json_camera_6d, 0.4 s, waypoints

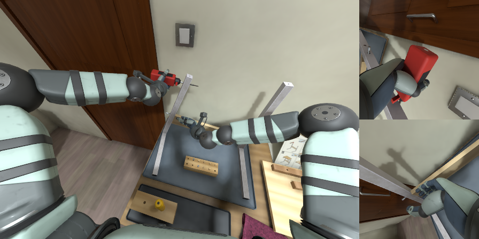R 5 -5 609, -85 -37 37, 42 -6 91, 40, tips 13 13 104, 18 66 105, 3 66 105, -10 66 102. L -51 -213 555, 43 -85 30, 16 -25 -95, 9, tips 19 -27 101, 19 -51 104, 4 -46 101, -9 -53 101. Base. Head 6 48. Camera 700, 0 -67 -74
{"right": {"position": [0.005, -0.005, 0.609], "rotation": [0.317, -0.926, -0.204, 0.417, -0.057, 0.907], "gripper": 0.040, "thumb": [0.013, 0.013, 0.104], "index": [0.018, 0.066, 0.105], "middle": [0.003, 0.066, 0.105], "ring": [-0.010, 0.066, 0.102]}, "left": {"position": [-0.051, -0.213, 0.555], "rotation": [-0.891, -0.454, -0.028, 0.159, -0.252, -0.955], "gripper": 0.009, "thumb": [0.019, -0.027, 0.101], "index": [0.019, -0.051, 0.104], "middle": [0.004, -0.046, 0.101], "ring": [-0.009, -0.053, 0.101]}, "base": [0.000, 0.000, 0.000], "head": [0.097, 0.835]}

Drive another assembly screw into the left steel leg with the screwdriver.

{"right": {"position": [0.033, -0.021, 0.614], "rotation": [-0.125, -0.913, -0.387, 0.457, -0.399, 0.795], "gripper": 0.040, "thumb": [0.013, 0.013, 0.104], "index": [0.018, 0.066, 0.105], "middle": [0.003, 0.066, 0.105], "ring": [-0.010, 0.066, 0.102]}, "left": {"position": [-0.051, -0.214, 0.554], "rotation": [-0.890, -0.454, -0.028, 0.159, -0.254, -0.954], "gripper": 0.000, "thumb": [0.023, -0.062, 0.082], "index": [0.015, -0.019, 0.087], "middle": [0.004, -0.043, 0.100], "ring": [-0.009, -0.048, 0.099]}, "base": [0.000, 0.000, 0.000], "head": [0.097, 0.835]}
